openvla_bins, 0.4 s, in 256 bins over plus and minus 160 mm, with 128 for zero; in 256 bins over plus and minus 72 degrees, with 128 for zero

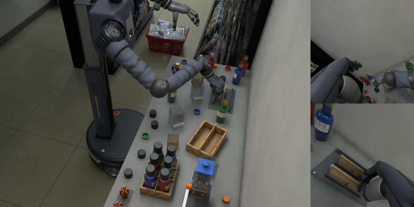R 347 -63 1587, -1 71 70, 96 21 -20, 0, tips 16 41 123, 23 53 125, 6 53 125, -9 40 61, -21 39 55. L 153 -388 1381, 32 70 63, -94 15 31, 96, tips 15 12 123, 21 -106 124, 4 -106 125, -13 -107 122, -28 -104 102. Base. Camera 1927, 2 -71 -70

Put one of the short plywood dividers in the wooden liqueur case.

128 111 111 128 128 128 0 128 127 129 128 128 128 128 128 128 128 128 126 128 129 126 128 128 128 128 128 128 255 128 128 128 128 128 128 128 128 128 128 128 128 128 128 128 128 128 128
